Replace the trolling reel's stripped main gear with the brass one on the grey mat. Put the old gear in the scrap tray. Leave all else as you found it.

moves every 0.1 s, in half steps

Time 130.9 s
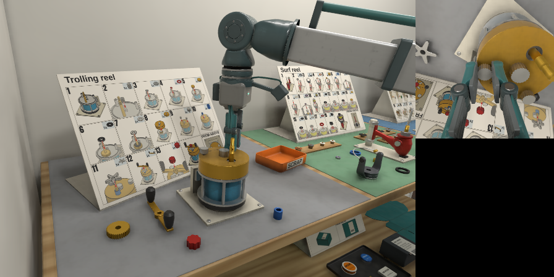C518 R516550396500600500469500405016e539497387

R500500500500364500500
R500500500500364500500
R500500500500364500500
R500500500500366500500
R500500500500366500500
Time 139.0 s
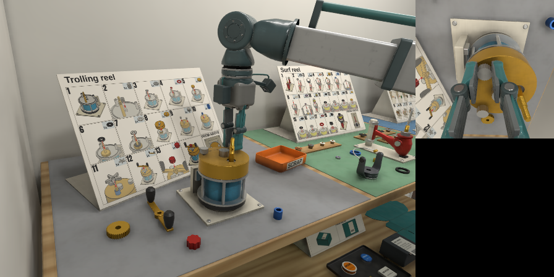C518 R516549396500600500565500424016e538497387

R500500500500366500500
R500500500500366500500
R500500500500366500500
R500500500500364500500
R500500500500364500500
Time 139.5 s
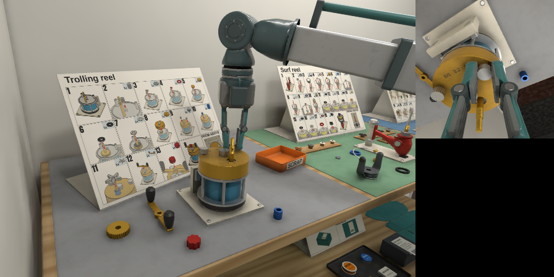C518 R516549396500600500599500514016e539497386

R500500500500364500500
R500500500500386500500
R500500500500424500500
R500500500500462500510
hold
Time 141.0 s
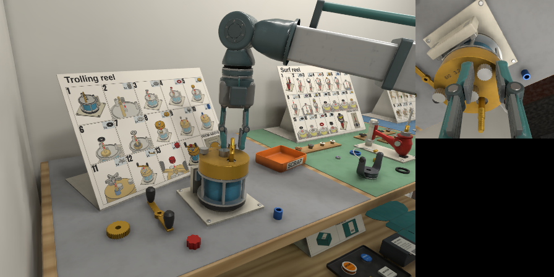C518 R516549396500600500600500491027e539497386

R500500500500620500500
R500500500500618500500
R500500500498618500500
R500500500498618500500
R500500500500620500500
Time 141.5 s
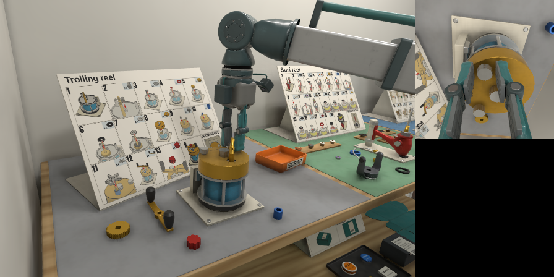C518 R516549396500600500555500417027e539497387

R500500500500620500500
R500500500500598500500
R500500500500560500500
hold
hold
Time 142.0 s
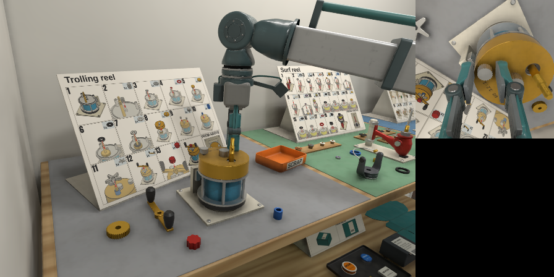C518 R516549396500600500496500400027e539497387

hold
hold
R500500500500500500483
hold
hold
hold
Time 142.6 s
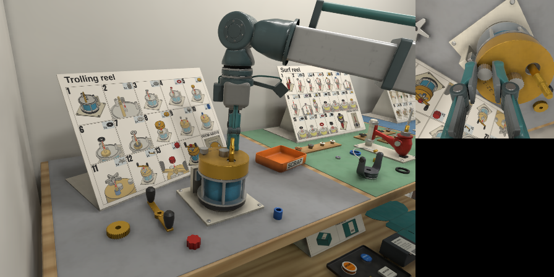C518 R516549396500600500496500400017e538497387

hold
hold
hold
hold
R500500500500476500500
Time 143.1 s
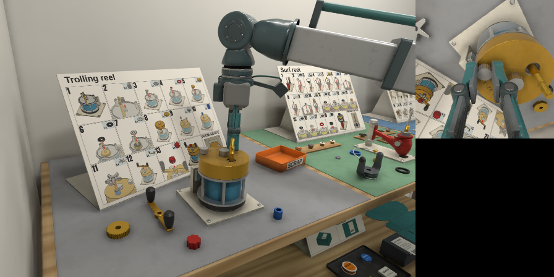C518 R516549396500600500497500400016e538497387

R500500500500432500500
R500500500500392500500
R500500500500372500500
R500500500500366500500
R500500500500364500500
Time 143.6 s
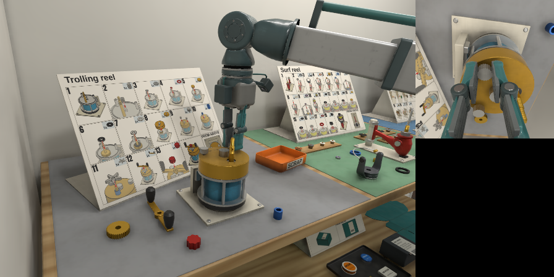C518 R516549396500600500571500429016e538497387

R500500500500364500500
R500500500500364500500
R500500500500364500500
R500500500500364500500
R500500500500362500500
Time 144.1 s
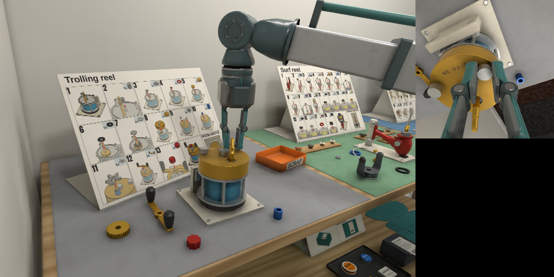C518 R516549396500600500597500523016e539497387

R500500500500362500500
R500500500500384500500
R500500500500424500500
R500500500500460500500
hold
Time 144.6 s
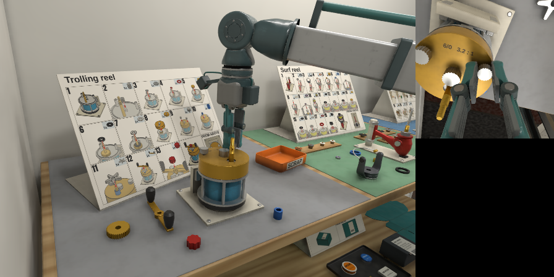C518 R516549396500600500563500578016e539497387

hold
hold
hold
R500500500500500500510
hold
hold
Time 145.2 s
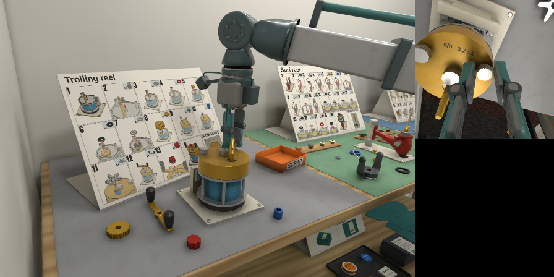C518 R516549396500600500562500578027e539497387

hold
R500496500
R500490500
R500476500500504500500
R500460500500510500500
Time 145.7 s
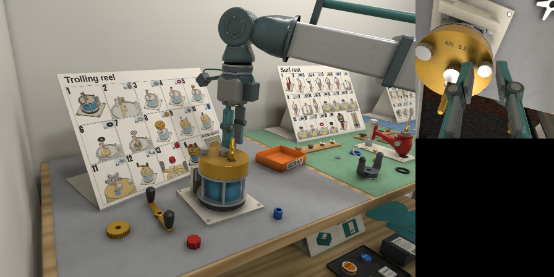C518 R516547396500600500563500577027e539495387

R498456498500518500503
R497466494500528500500
R490480483500536500500
R483490470500540500500
R478496462500538500500
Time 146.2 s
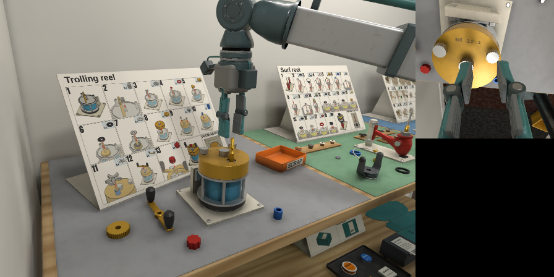C518 R514541393500600500579500561030e537489384

R476500457500532500500
R482508464500524500500
R488518477500514500500
R495528489
R498534496
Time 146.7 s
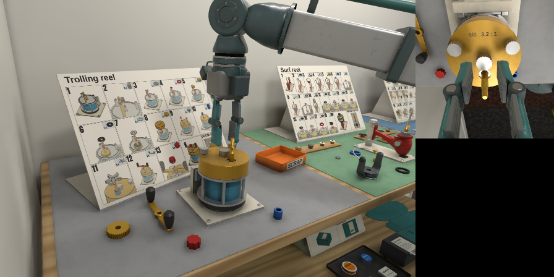C518 R511543387500600500587500549030e534491379

R498534498
R498528500
R500522500
R500514500
R500510500
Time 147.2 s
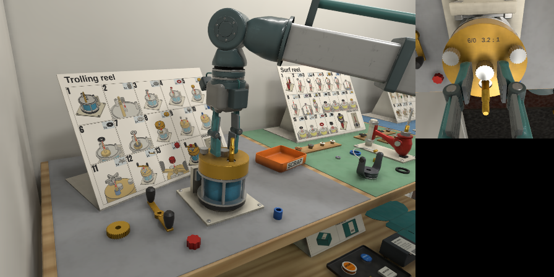C518 R511549387500600500587500549030e534497379

hold
hold
R500500500500500500482
hold
hold
hold
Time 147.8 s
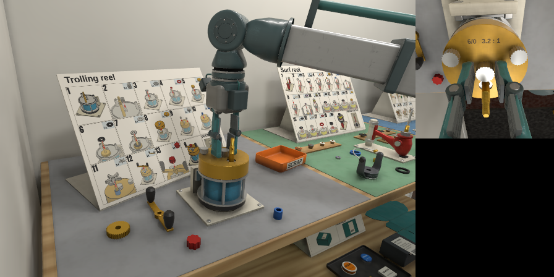C518 R511550387500600500587500549022e534497379

hold
hold
hold
hold
hold
R500496500
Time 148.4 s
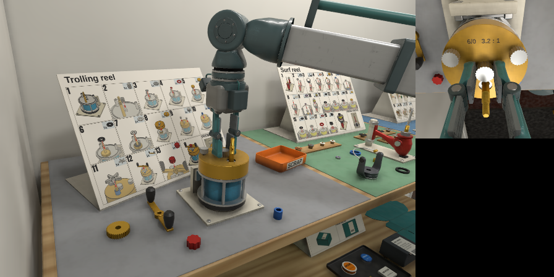C518 R511550387500600500587500549021e534497379

R500492500
hold
hold
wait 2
R500490500
R500482500
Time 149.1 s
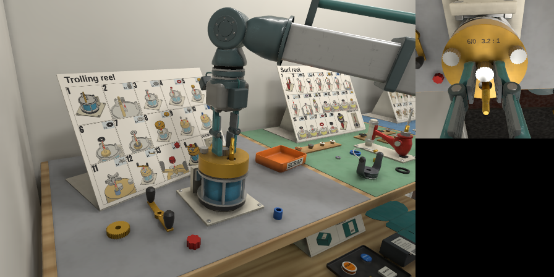C518 R511549387500600500587500549021e534496379

R500464500
R502450500
R502438500
R500432500
R500428500
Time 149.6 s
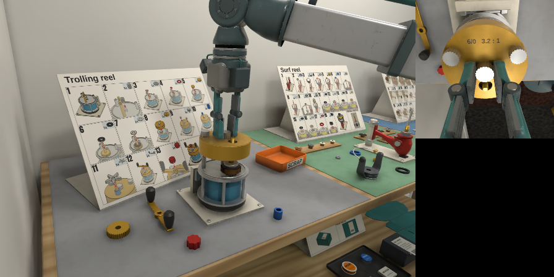C518 R511538387500600500587500549021e534487379

R500428500
R500434500500502500500
R502446500500506500500
R510464501500524500500
R522484504500548500500
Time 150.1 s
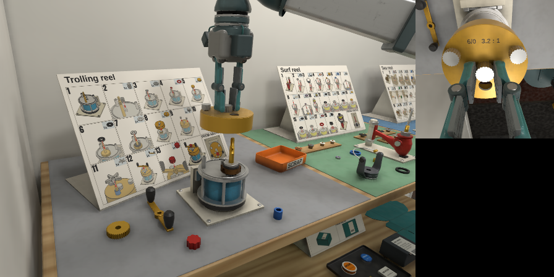C518 R511526387500600500589500545021e534476379

R536494506500580500500
R547498509500606500500
R555498510500622500500
R559498510500630500500
R559500510500632500500
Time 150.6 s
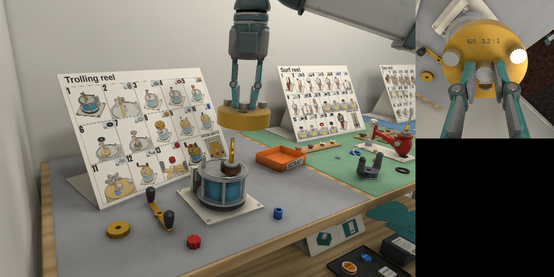C518 R521525389500600500596500471021e543476380

R559502510500632498500
R557514510500634498500
R557530512500634500500
R559560512500634500500
R559584510500634500500
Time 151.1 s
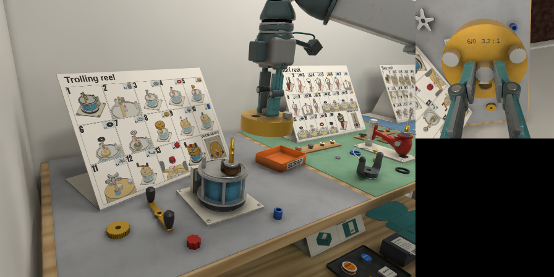C518 R534530391500600500527500404021e555480382

R559600510500634500500
R557606510500634500500
R557608510500630500500
R553606509500622500500
R546598507500600500500
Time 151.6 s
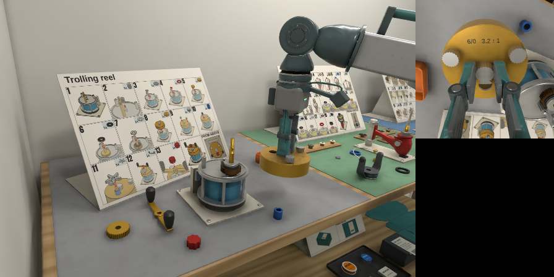C518 R546553393500600500435500424021e568501383

R534586505500574500500
R518568502500544500500
R508552501
R502538500
R500526500
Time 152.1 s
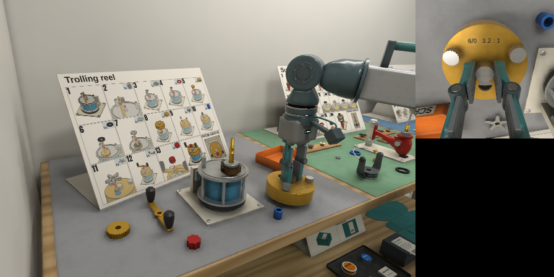C518 R550568394500600500413500450021e573513383

R500518500
R500510500
R500506500
R500504500500502500510
R500504500500502500509
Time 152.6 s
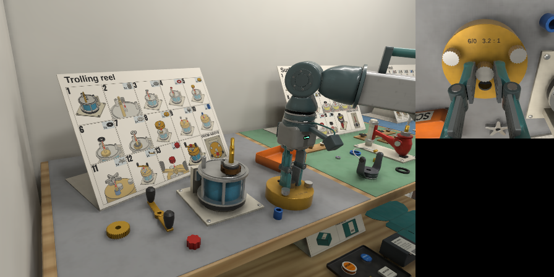C518 R550571394500600499413500451021e572516383

hold
hold
hold
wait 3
R500492500
R500482500502500500510
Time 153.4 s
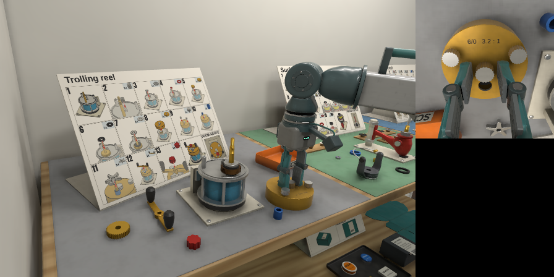C518 R550571394500600499413500451030e573516383

R500462500
R500444500
R494422497
R483406494
R459398484
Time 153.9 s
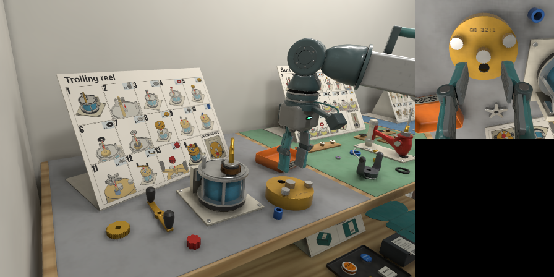C518 R549558394500600500413500451040e572505382

R436400475
R417404469
R405412466
R397424463
R393440461
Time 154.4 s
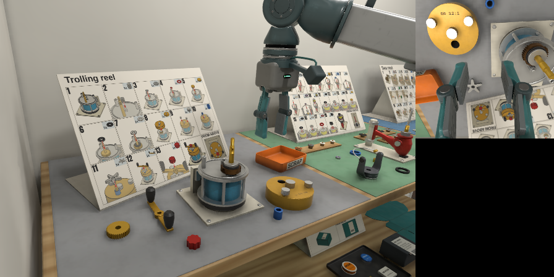C518 R532537387500600501413500451040e555487378

R397466463
R409488467
R436522477
R461550486
R484572494
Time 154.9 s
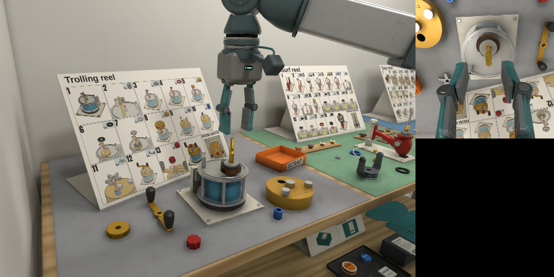C518 R515537381500600500413501451040e538486374

R494580497
R498570500
R500556500
R500538500
R502528500
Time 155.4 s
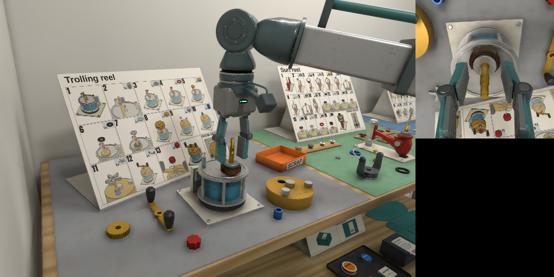C518 R514551381500600500413500451040e537498373

R500518500
R500514500500498500500
hold
R500504500
hold
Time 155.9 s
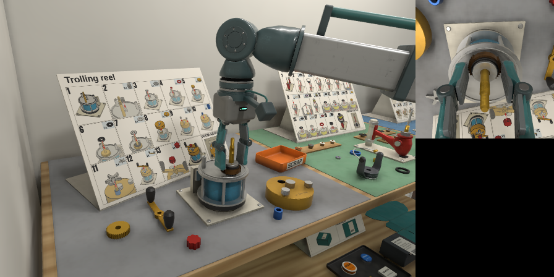C518 R514554381500600500413500450040e538500373

R500500500500500500485
hold
R500500500
hold
hold
hold
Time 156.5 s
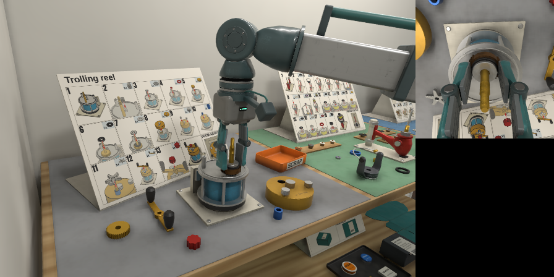C518 R514554381500600500413500450033e538500373

hold
R500500500500500500490
hold
hold
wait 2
R500494500
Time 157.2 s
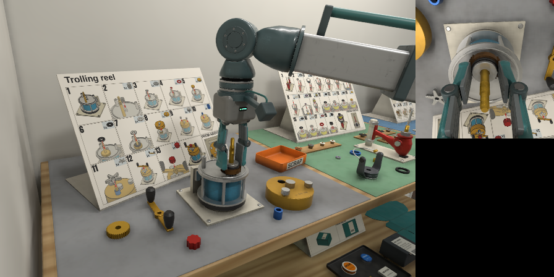C518 R514554381500600500413500450032e538500373

R500484500
R500468500
R500452500
R500440500
R500434500
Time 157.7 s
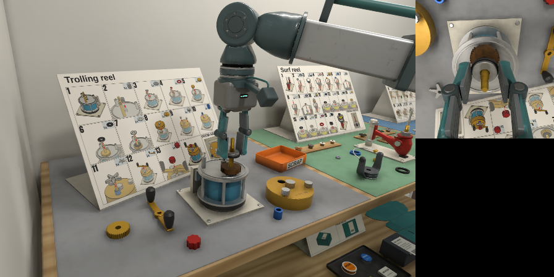C518 R514546381500600500413500450032e537494373

R500432500
R500432500
R504448504
R509466513
R522488536
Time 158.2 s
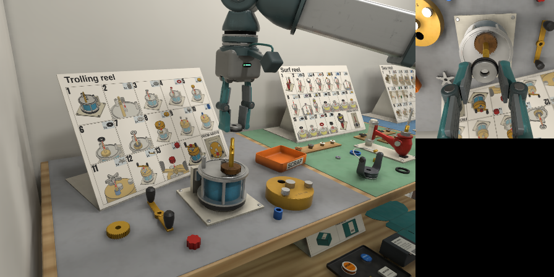C518 R515534382500600500413500450032e538483374

R536506558
R550532578
R556556584
R557572588
R555580586
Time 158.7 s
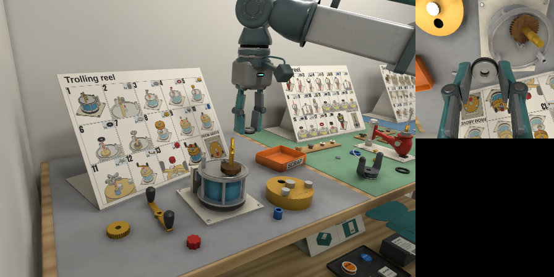C518 R525541397500600500413500450032e547490387

R554586584
R549594575
R536600556
R524602537
R512594517
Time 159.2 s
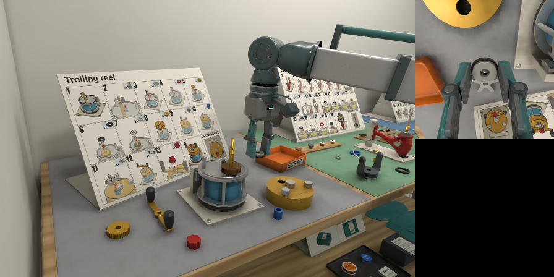C518 R534562412500600500413500450032e556508399

R505584509
R502568502
R500552500
R500536500
R500526500
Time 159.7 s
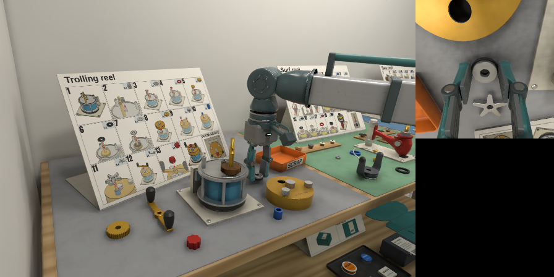C518 R535576413500600500413500450032e556520400

R500518500
R500512498
R500506500
R500504500500500500510
R500502500500500500507
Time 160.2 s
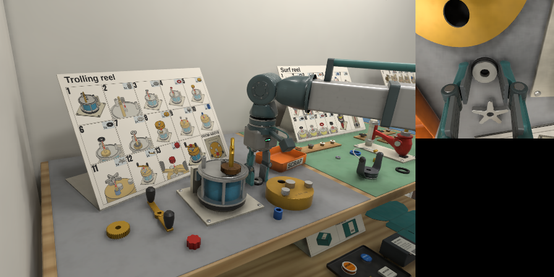C518 R535579413500600500413500450032e556522400

hold
hold
hold
hold
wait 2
R500492500
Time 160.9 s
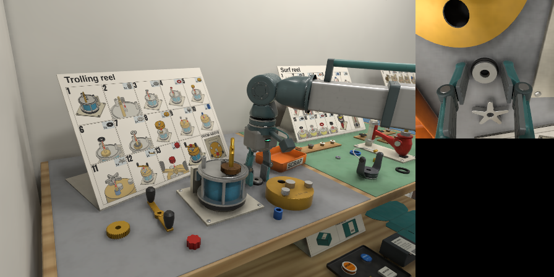C518 R535579413500600500413500450040e556522400

R500480500
R500460500
R500440500500500500514
R500418498
R496402496
